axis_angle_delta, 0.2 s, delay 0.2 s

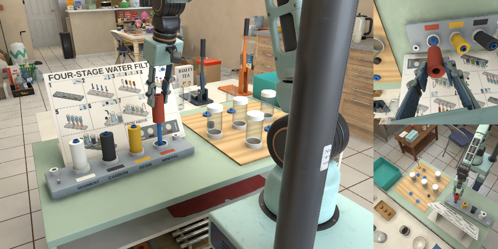R 518 83 197, 25 6 -97, -24 97 0, 36. Base. Camera -300 415 483, 81 -43 -39, -47 -88 -2

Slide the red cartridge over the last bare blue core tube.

position: -0.1 0.0 -4.5; rotation: 0.12 -0.03 0.99 0.4; gripper: 2.7
